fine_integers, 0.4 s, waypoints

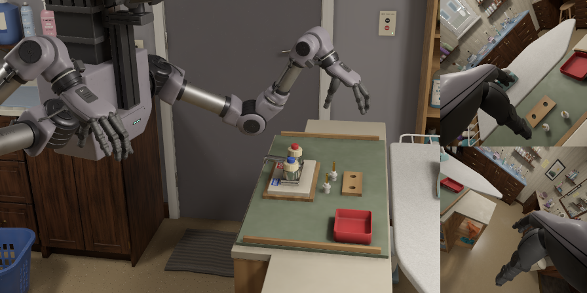R 305 -370 417, 0 0 -100, 100 0 0, 96, tips 15 -12 123, 26 105 124, 5 106 125, -16 106 122, -40 102 103. L 593 425 273, 0 0 -100, -100 0 0, 96, tips 15 12 123, 26 -105 124, 5 -106 125, -16 -106 122, -40 -102 103. Base. Camera 1092 -1316 927, -43 81 -40, 89 46 -4
30487,-37003,41652,-22206,-22213,9,9600,1500,-1204,12307,2592,10540,12445,500,10632,12533,-1610,10616,12175,-3972,10201,10319,59272,42468,27332,-22208,22209,-25,9600,1501,1196,12309,2592,-10541,12444,500,-10617,12530,-1612,-10637,12167,-3972,-10202,10319,0,0,0

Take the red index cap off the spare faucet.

30468,-36989,41648,-22209,-22220,5,9600,1499,-1201,12307,2592,10539,12445,500,10631,12533,-1610,10615,12175,-3972,10200,10320,59247,42470,27325,-22206,22219,3,9600,1500,1194,12310,2592,-10540,12445,500,-10616,12531,-1612,-10637,12167,-3972,-10201,10319,1277,-9106,982
